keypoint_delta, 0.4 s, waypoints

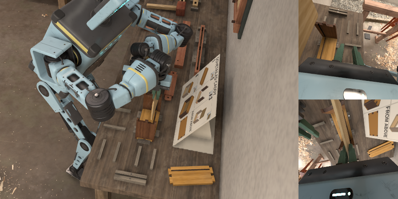R 115 1148 1127, 0 100 1, 97 0 -23, 5. L 1 1217 1209, -17 66 -73, -97 2 24, 26. Base. Camera 1391, 5 72 69, 100 -7 0

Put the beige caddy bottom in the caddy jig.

R504506510504499498495499503 L499500500502500499502499499 B500500500
